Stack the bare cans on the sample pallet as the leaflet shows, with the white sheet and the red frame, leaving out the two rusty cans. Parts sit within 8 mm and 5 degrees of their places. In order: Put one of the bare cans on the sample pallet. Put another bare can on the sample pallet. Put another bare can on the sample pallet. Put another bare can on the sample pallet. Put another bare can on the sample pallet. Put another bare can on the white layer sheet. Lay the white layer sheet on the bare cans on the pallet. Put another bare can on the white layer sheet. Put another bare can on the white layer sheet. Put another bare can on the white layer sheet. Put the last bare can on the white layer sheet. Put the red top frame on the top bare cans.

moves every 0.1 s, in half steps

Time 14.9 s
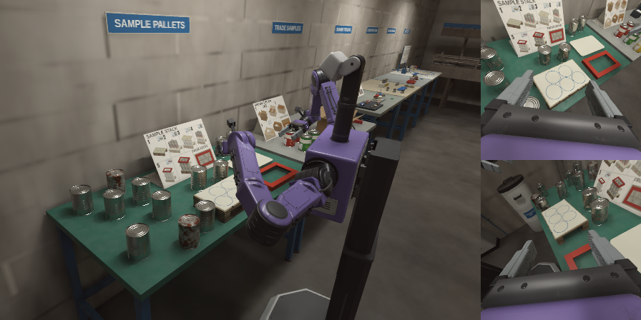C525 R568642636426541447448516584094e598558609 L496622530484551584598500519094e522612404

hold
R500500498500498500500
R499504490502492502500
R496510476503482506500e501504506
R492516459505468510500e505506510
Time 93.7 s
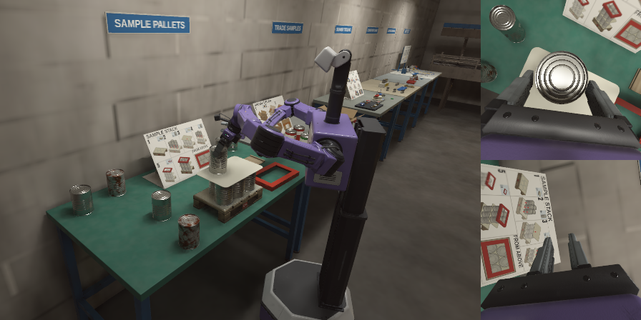C525 R482636645402499521501400500029e585618700 L486640575459589518540500592094e526590483

L520436484e517478485
L488450475500496500500e513488485
L459460464e509498485
L424472453500492500500e503510484
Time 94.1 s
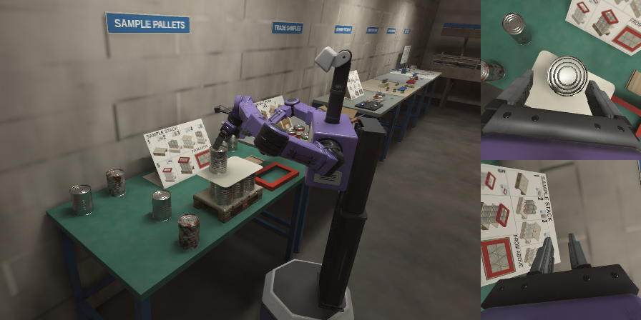C525 R482636645402499521501400500029e585618700 L483631570458589518539500592094e528588480

L403484443500492500500e497520488
L389502440500492500500
L387520440500492502500
L393542442500490502500
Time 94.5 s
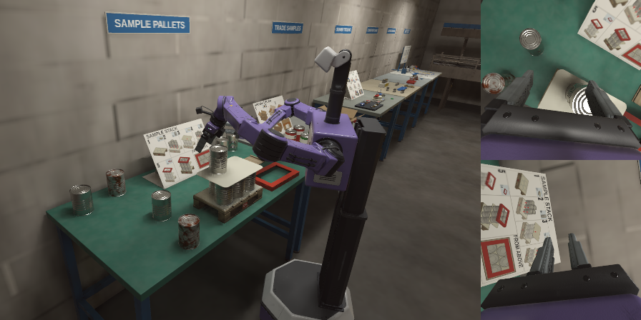C525 R482636645402499521501400500029e585618700 L464632560458589516534500594094e528592478

L400560447500490504500
L410580452500490502500
L418592455502490502500e484550501
L425602457502490502500e482554504
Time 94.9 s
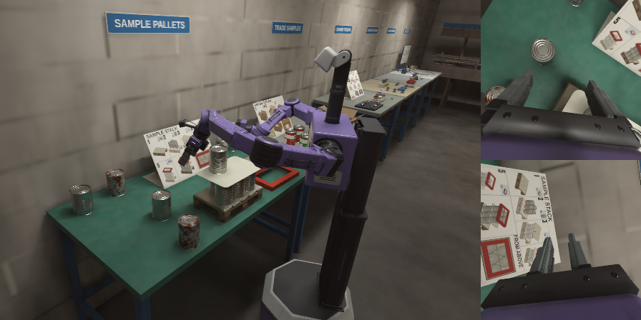C525 R482636645402499521501400500029e585618700 L448646551456589513528500596094e525598479

L431604460502490504500e484554505
L435606464500492504500e485546511
L441606467500492504500e482548517
L446596471
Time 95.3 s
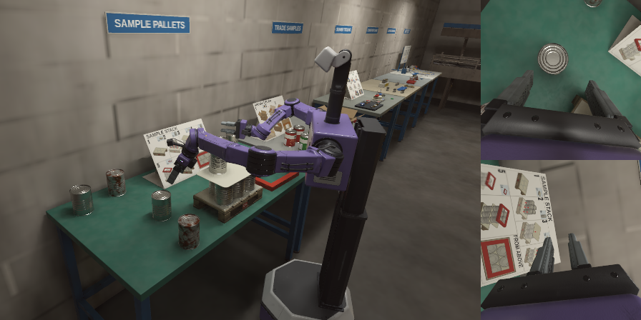C525 R482636645402499521501400500029e585618700 L437664545455588511523500597094e522607480

L456584474
L466562481
L475546486
L487526493
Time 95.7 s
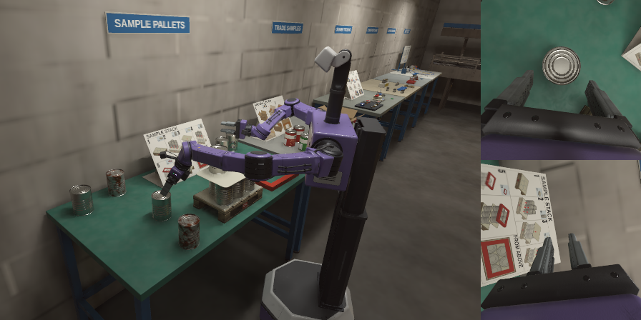C525 R482636645402499521501400500029e585618700 L431675541454588511522500597094e520613483

L494512497
hold
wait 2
R498498498502498500500
R494492495508496501500
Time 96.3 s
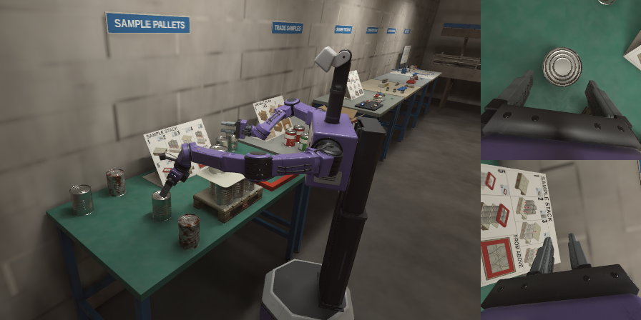C525 R482636645402499520501400500029e585618700 L430676541454588511522500597094e520613483

R489486493518492504500
R483476486528488506500
R478470480539484508500
R474464474549478508500
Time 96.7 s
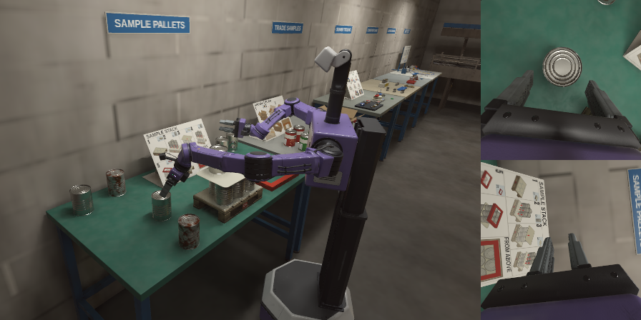C525 R479632643401494514504401486029e585616700 L430676541454588511522500597094e520613483

R471462469561476511500
R471460465571472512500e504492500
R471464461581470515500e504494500
R473470460591468516500e506492501
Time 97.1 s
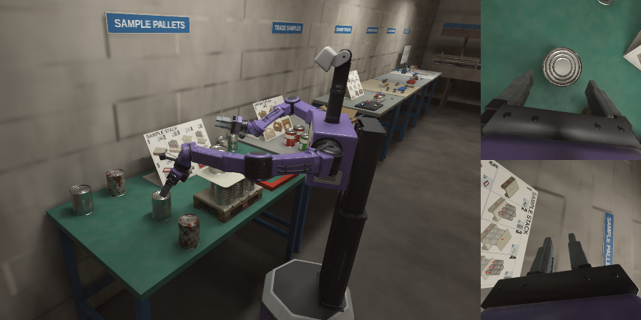C525 R474626637401485494516415449029e585615700 L430676541454588511522500597094e520613483

R475480460601468517500e508486503
R479490462611468518500e506484501
R483506468617468518500e506482501
R486522479623466519500e510482503
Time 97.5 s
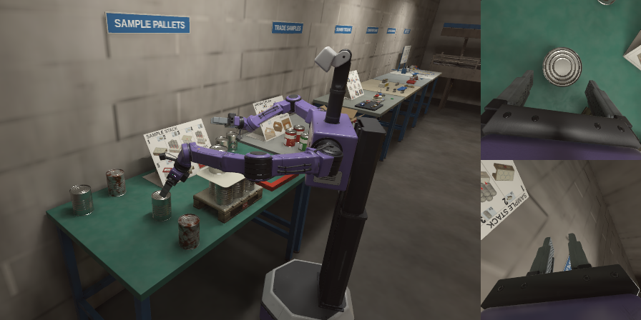C525 R470623630407488466536464414029e586612700 L430676541454588511522500597094e520613483

R488540495627466517500e506484501
R492554517631466516500
R496566540633466514500
R500574564634466510500
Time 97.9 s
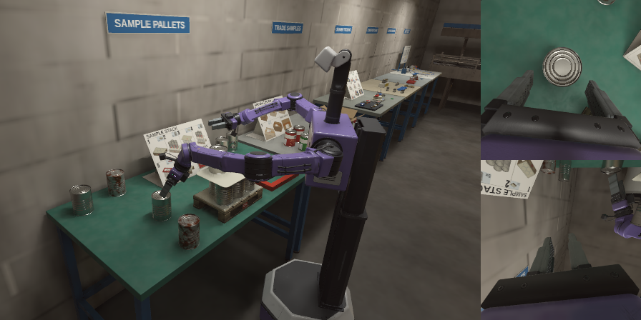C525 R468631632416514447554537424029e587609700 L430676541454588511522500597094e520613483

R502578589632464504500
R508576613627464499500
R514568634623466493500
R521560648617466488500
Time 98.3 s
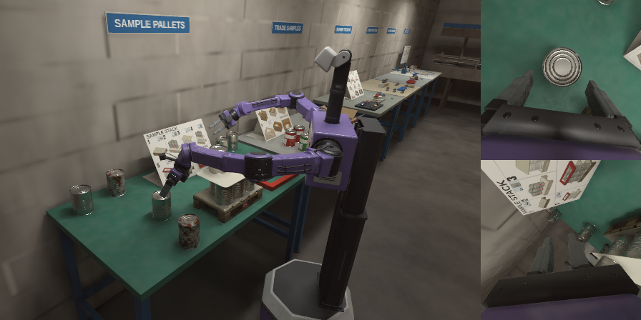C525 R469645649426552456563576484029e589607700 L430676541454588511522500597094e520613483

R528546657612468482500
R536534662603470475500
R542520662595474472500
R546508657585478469500e506484499
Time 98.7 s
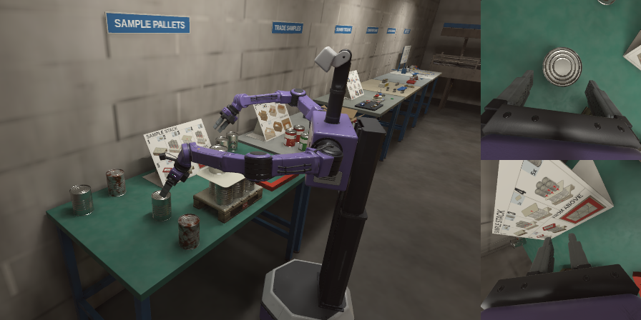C525 R475651677440579487568559543029e590603700 L430676541454588511522500597094e520613483

R549498647575480468500e502488498
R550490633565484468500e504490498
R548484615555486469500e502490498
R544482596545490472500e502490498
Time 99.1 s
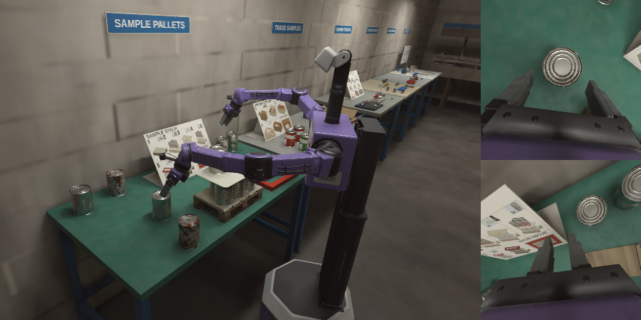C525 R484650702456588516569523568029e592601700 L430676541454588511522500597094e520613483

R535482575536492477500e500496500
R527486555526496482500 L500500500
R517490532517498489500
R509496517
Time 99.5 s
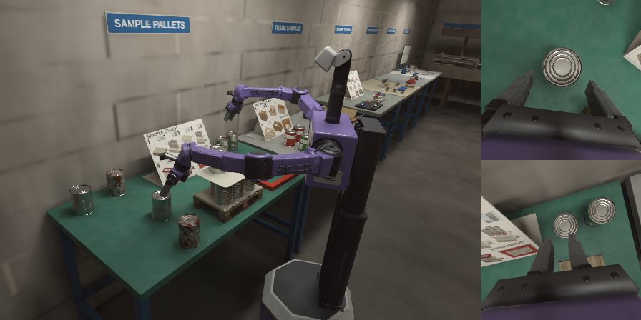C525 R489648713465589530568502573029e592601700 L430676541454588511522500597094e520613483

hold
R500500500500500498500
R500500498
hold
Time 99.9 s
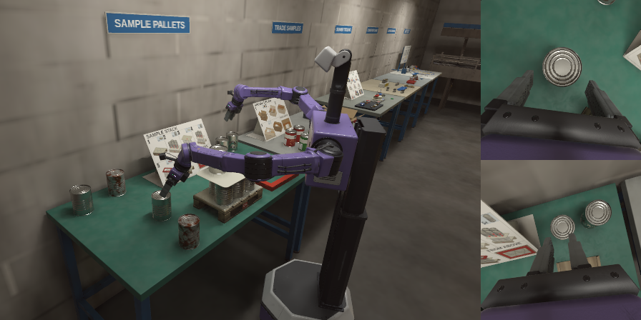C525 R489647714466589531568500573029e592600700 L430676541454588511522500597094e520613483

R500502500500500500506
R500516500
R498538502500500500540
R496572504500500500540
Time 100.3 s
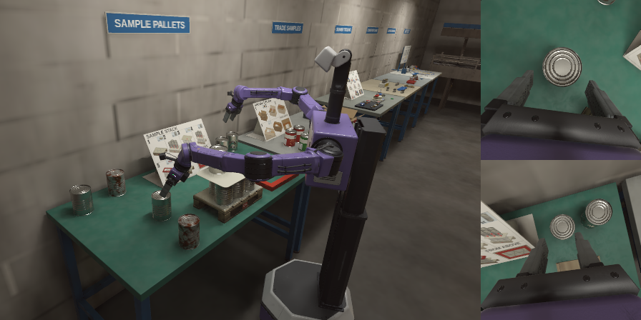C525 R489650714466589531568500573065e592601700 L430676541454588511522500597094e520613483

R491598507500500500529
R491608507
R493604507
R495584506
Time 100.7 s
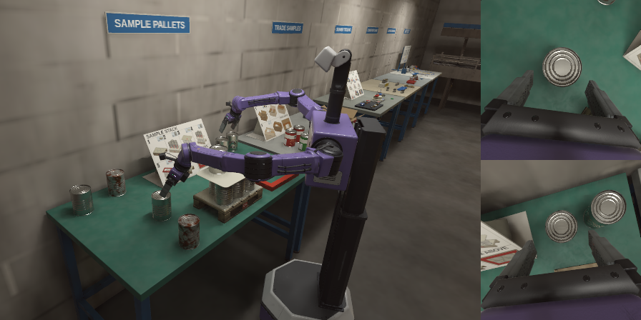C525 R488667715467589531568500573094e589604700 L430676541454588511522500597094e520613483

R497564506
R498538502
Re502514502
hold
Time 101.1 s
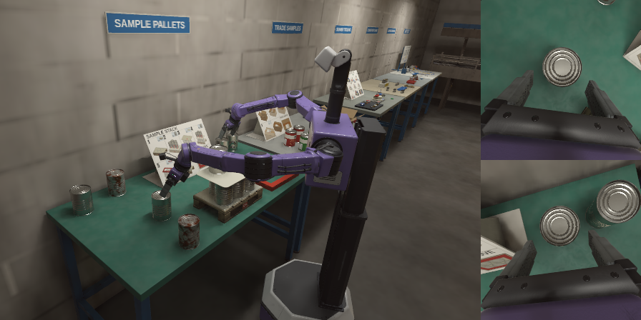C525 R487676716467589531568500573094e587607700 L430676541454588511522500597094e520613483

hold
hold
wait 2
R498500500
hold
